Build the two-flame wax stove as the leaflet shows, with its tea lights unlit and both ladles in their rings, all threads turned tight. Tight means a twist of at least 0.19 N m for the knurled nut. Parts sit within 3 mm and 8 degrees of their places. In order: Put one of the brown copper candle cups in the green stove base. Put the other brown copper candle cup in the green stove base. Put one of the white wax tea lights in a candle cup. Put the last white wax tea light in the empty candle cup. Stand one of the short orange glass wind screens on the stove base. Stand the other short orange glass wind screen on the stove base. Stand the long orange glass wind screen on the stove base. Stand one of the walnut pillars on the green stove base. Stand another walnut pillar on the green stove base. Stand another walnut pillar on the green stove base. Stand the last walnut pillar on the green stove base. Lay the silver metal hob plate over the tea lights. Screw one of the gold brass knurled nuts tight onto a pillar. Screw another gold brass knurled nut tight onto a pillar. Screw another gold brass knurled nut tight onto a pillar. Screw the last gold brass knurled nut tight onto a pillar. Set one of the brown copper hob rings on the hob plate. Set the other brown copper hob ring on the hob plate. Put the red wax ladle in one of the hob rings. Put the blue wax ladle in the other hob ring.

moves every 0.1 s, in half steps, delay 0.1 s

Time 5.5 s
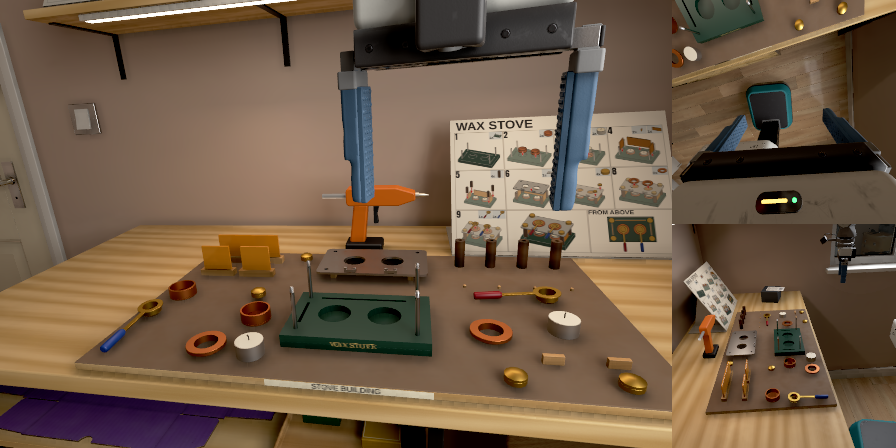C518 R519517313500600500593500463110e458412260

hold
B503500501
B512500503
B523500506
B532500509
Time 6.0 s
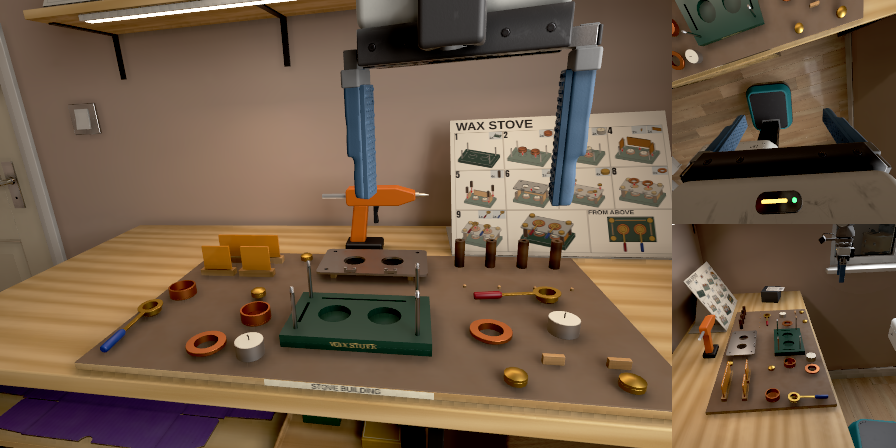C518 R520516315500600501593500463110e458412262

B538501513
B541501516
B542501515
B539501514
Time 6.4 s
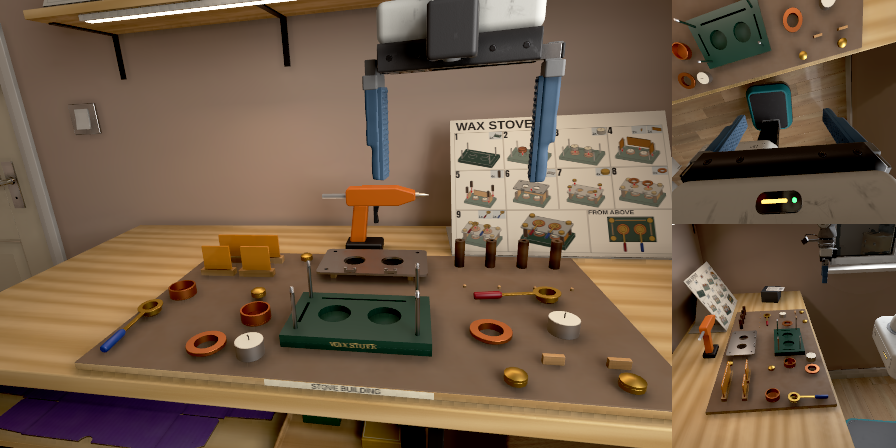C518 R525516333500600500594500466110e464412277

B532501513
B522501509
B511502505
hold
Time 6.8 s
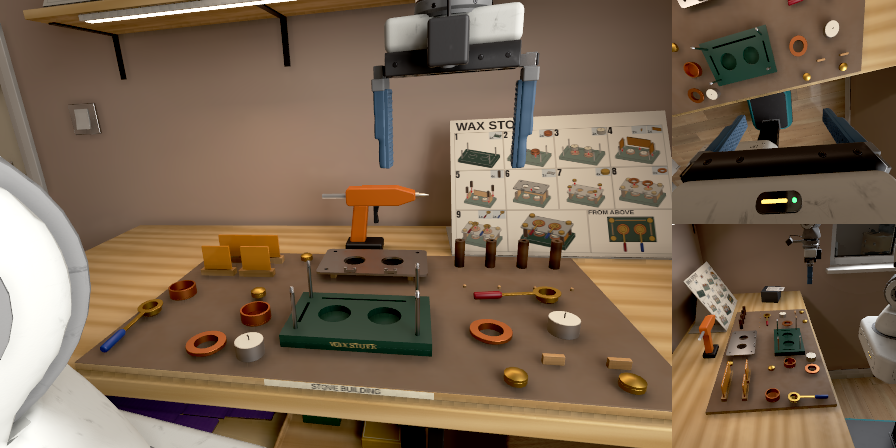C518 R527517347500600500595500468110e468412290

hold
hold
hold
R483508511500500500460 B500500500
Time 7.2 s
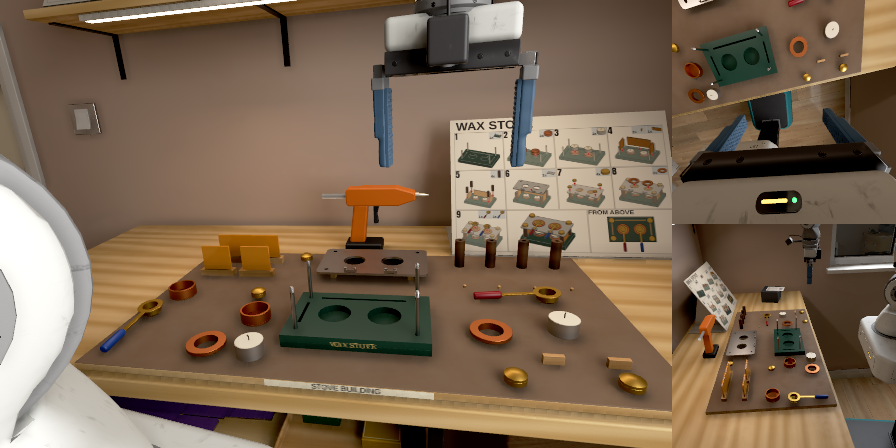C518 R527517347500600500595500468110e468412291

R463518522500498500460
R442532538500498500460
R427542547500498500463
R419546551
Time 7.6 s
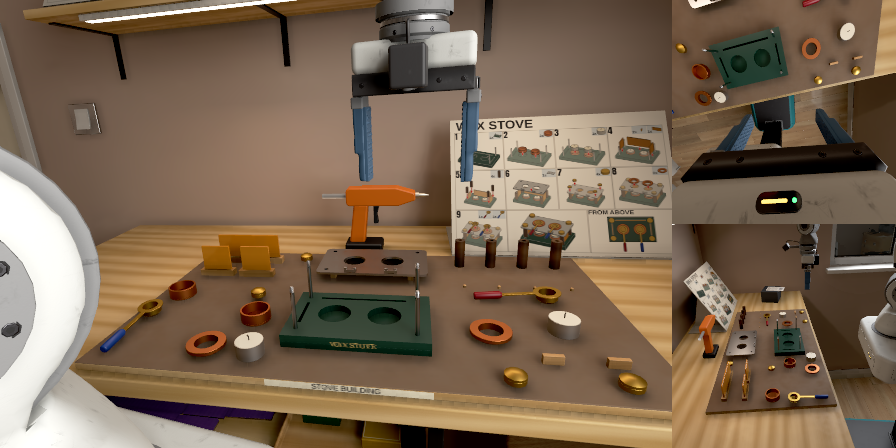C518 R516523354500600500595500469081e468412293

R415546554
R415546554502498500500
R418546556502496500500
R415548554
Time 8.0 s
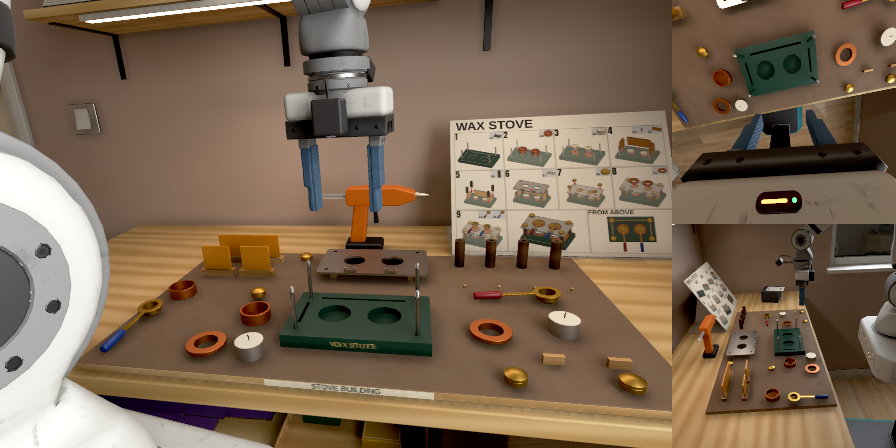C518 R498533365501600500596499471062e468414301

R415550554500498502500
R417552554500498502500
R421556551502498502500
R425562549502498502500
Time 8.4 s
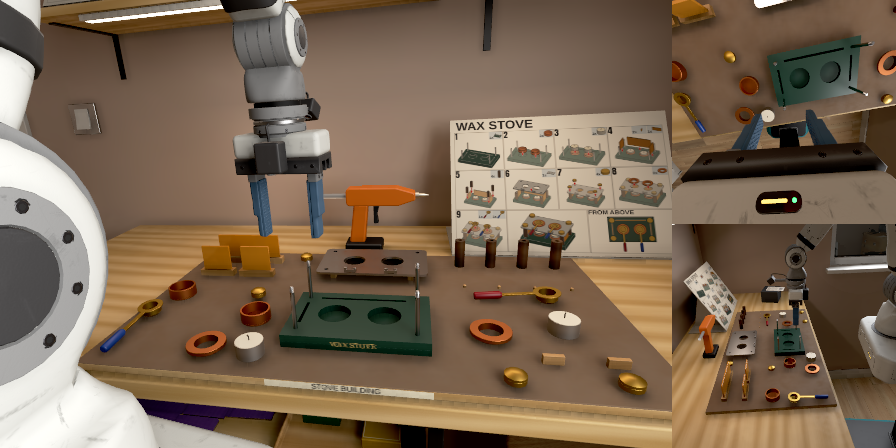C518 R482543375501600499596499472062e467416312

R429570545
R439580540500498500500
R452586533
R471574520502498502500
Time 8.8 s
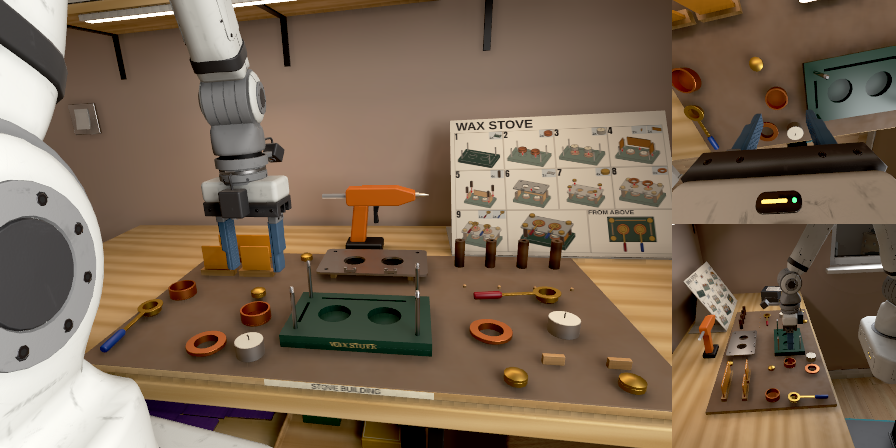C518 R466561385501600499596499473062e463425334

R487554509
R496528500
hold
hold
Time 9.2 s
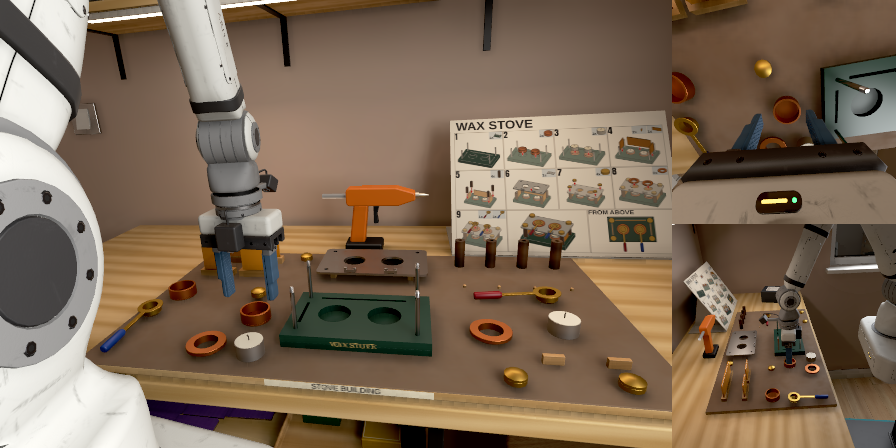C518 R465569386500600500596500474062e463429340

hold
hold
R504512500
R508526497
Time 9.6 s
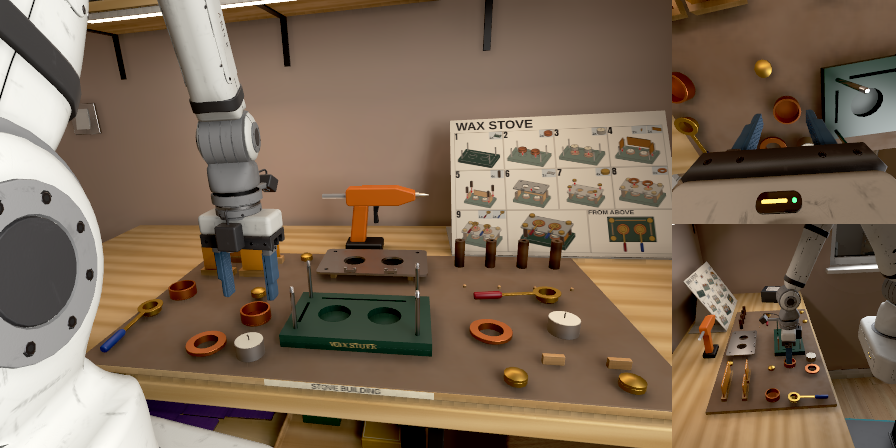C518 R465570386500600500596500474062e463430341

R506532498
R504526498500500500460
R502516498500500500460
R500506500500500500460
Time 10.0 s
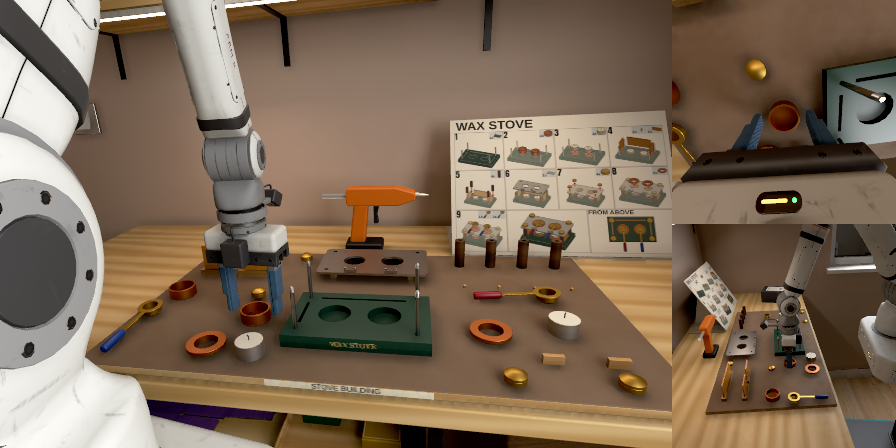C518 R466575386500600500596500474054e464433345

R500500502500500500460
R500500500500500500460
R500500500500500500490
R500500498500500500490
R500500500500500500490
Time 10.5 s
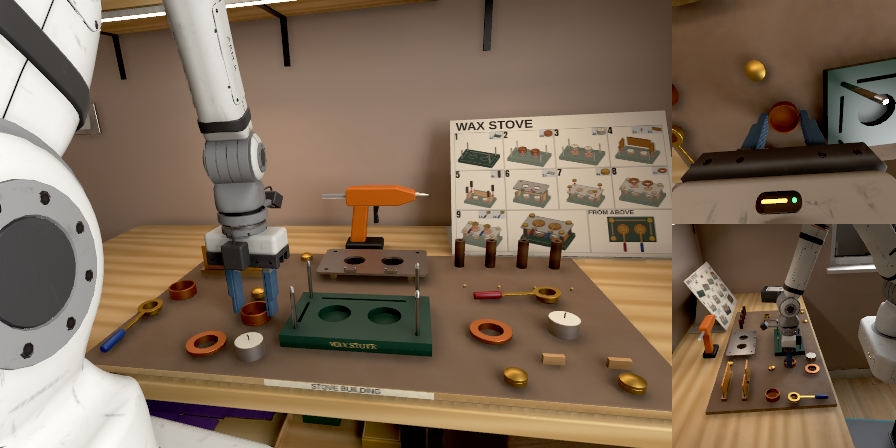C518 R466576386500600500596500474045e464433345

hold
R500500500
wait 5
R504480498
R514462497
R542454491500498500500
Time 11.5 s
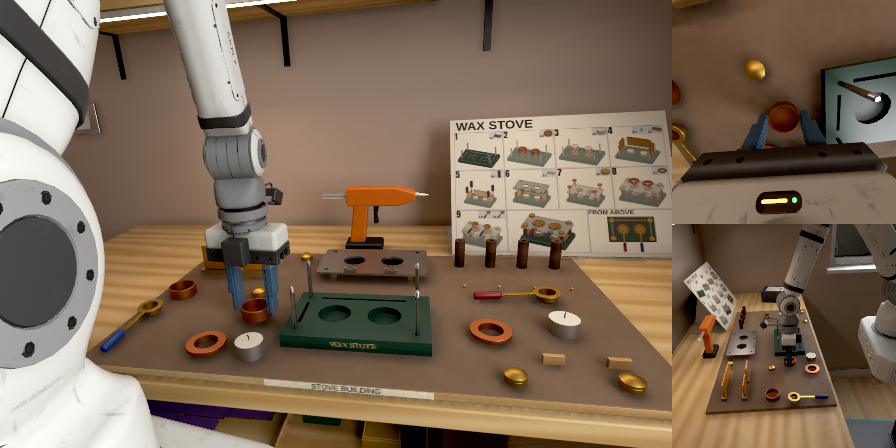C518 R467573386500600500596500474045e464432344

R571456483500496500500
R593470480500496500500
R601484477500494498500
R603494477498494498500
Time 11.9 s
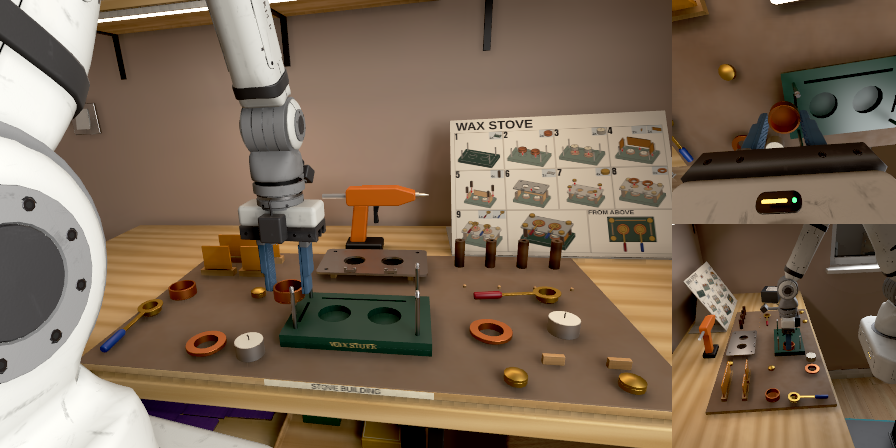C518 R483565382499600500597501476045e471427336

R603500477498494498500
R601506477500494498500
R595508480
R573514485500498498500
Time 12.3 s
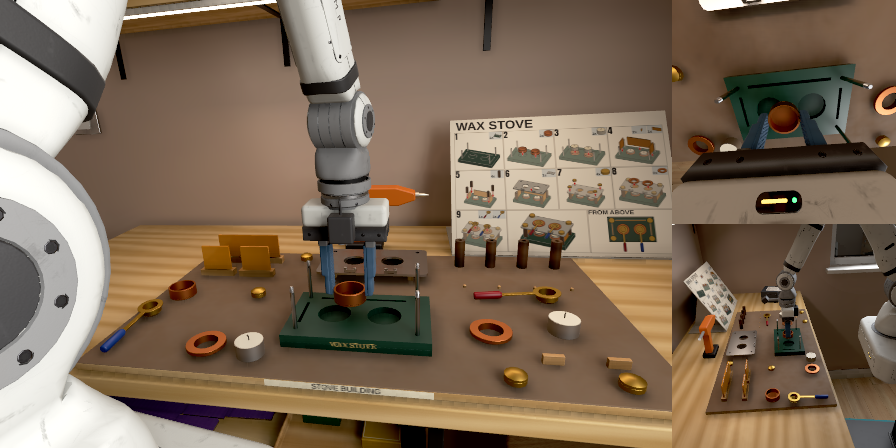C518 R507566377500600500598500481045e485428332

R546518491500498500500
R522512495500498500500
hold
R500500500
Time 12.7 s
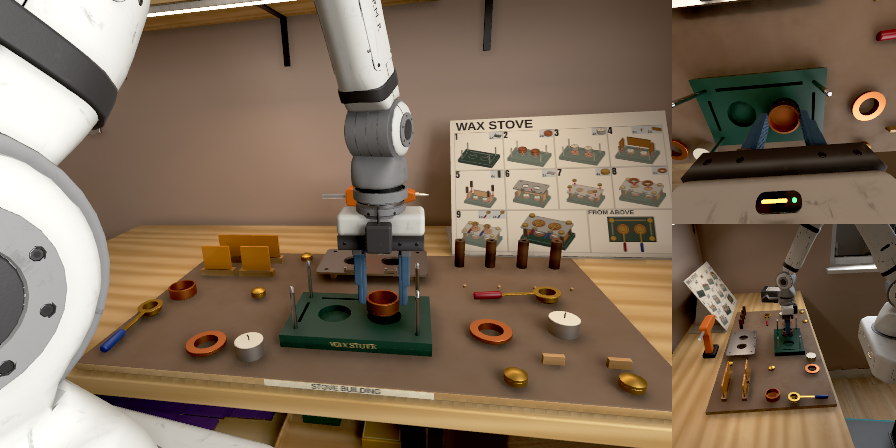C518 R514568376500600500598500482045e489430333

hold
hold
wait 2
R502506500
R504514502
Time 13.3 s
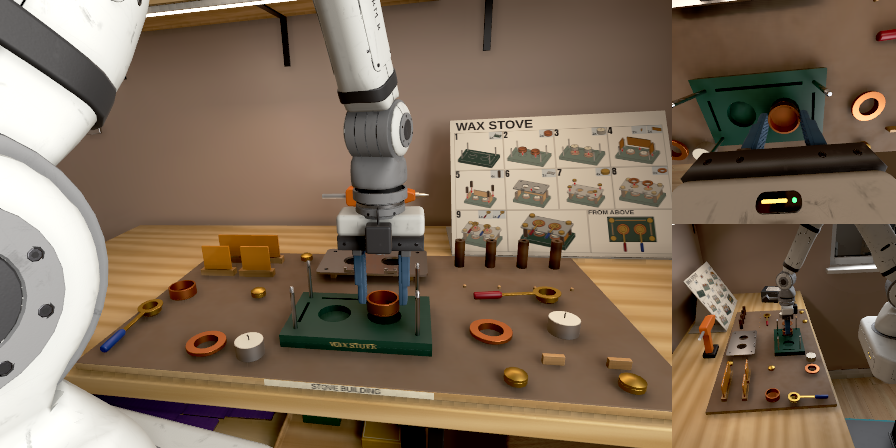C518 R513568376500600500598500482045e489430333

R502514502
R500510500
R500510498
R500512500
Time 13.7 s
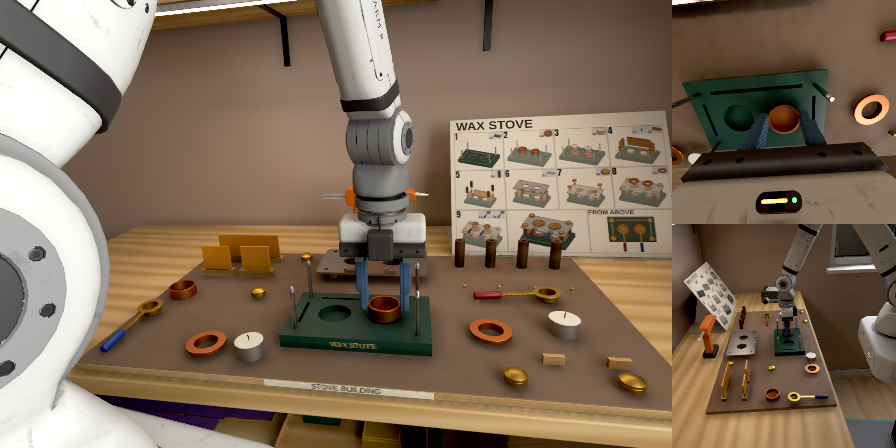C518 R514571376500600500598500482045e490432335

R500512500
R500508500
R500504500
hold
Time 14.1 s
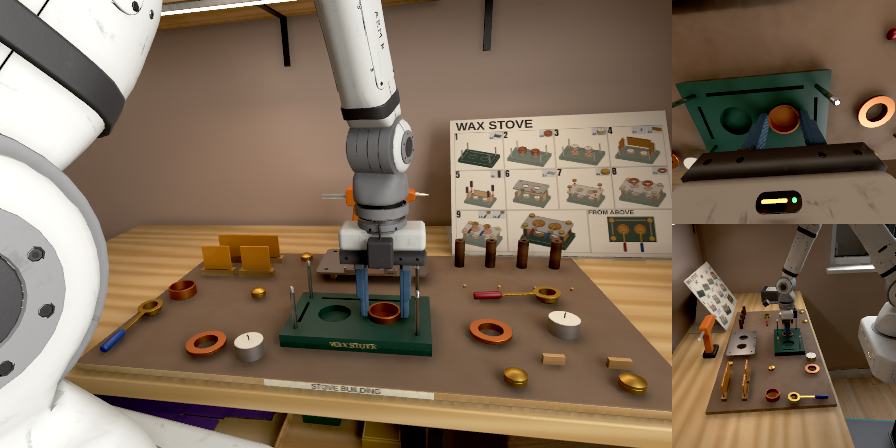C518 R514573376500600500598500482045e491433337

hold
R500502500500500500510
R500502500500500500509
hold
hold
